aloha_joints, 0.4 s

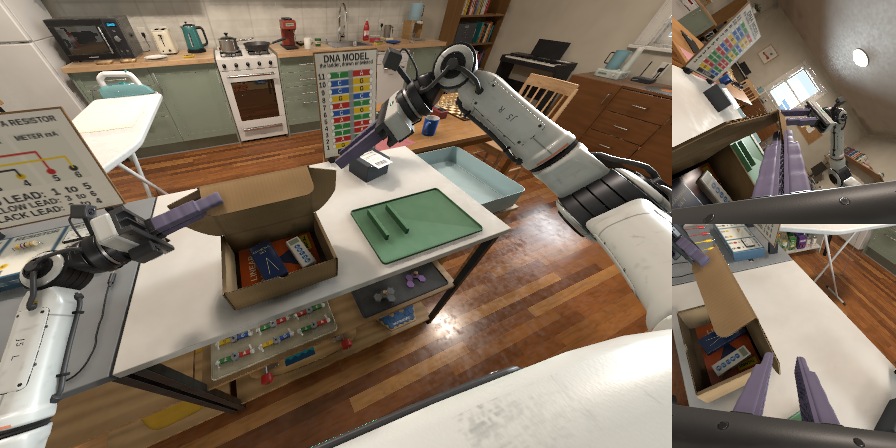R joints 70 48 -48 86 -86 75 -27, 602 -185 251, 36 61 -71, 86 -51 0, 31. L joints 23 23 -6 88 -66 67 -6, 548 103 231, 30 -95 11, -42 -3 91, 2. Torso joints 370. Base. Head -17 46. Camera 147 -24 520, 67 -21 -72, -30 -96 0
[0.408, 0.409, -0.098, 1.541, -1.153, 1.165, -0.101, 0.01, 1.223, 0.832, -0.837, 1.503, -1.495, 1.312, -0.480, 0.24, 0.370, 0.000, 0.000, 0.000, -0.301, 0.798]

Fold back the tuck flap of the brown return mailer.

[0.398, 0.356, -0.060, 1.503, -1.157, 1.211, -0.284, 0.33, 1.223, 0.833, -0.837, 1.502, -1.495, 1.311, -0.480, 0.24, 0.370, 0.000, 0.000, 0.000, -0.300, 0.795]
